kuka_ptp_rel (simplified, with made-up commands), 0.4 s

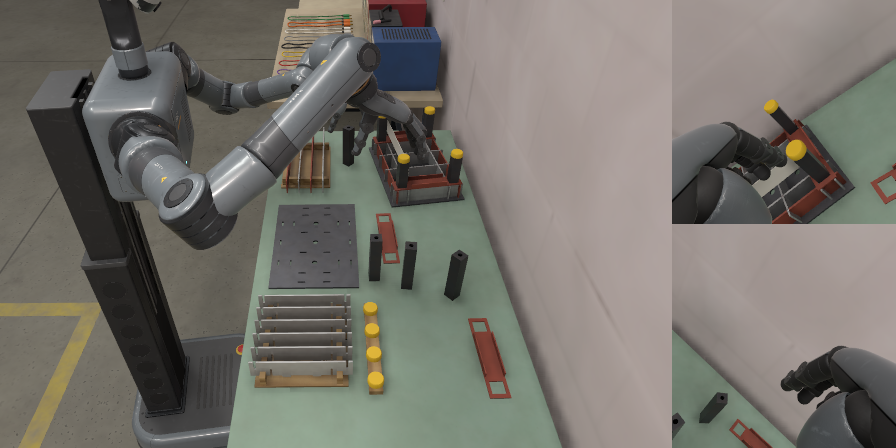R joints 66 85 -32 101 -97 86 -148, 559 -255 511, -1 0 -100, 100 0 -1, 96, tips 17 -13 122, 29 106 123, 6 107 125, -18 107 121. L joints 20 44 -18 124 30 -89 40, 569 229 284, -1 0 -100, -100 0 1, 96, tips 17 13 122, 29 -106 123, 6 -107 125, -18 -107 121. Torso joints 785. Base. Camera 344 -1098 1044, 10 76 -64, 99 -14 -1

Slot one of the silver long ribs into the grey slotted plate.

R: PTP_REL {A1 0.13, A2 -1.92, A3 -1.21, A4 -2.83, A5 -1.12, A6 -0.55, A7 -1.53}
L: PTP_REL {A1 2.06, A2 -0.69, A3 -1.56, A4 -2.74, A5 -0.17, A6 0.28, A7 -0.15}
SET_base({forward -81.5, left -5.9, turn_left 8.57})
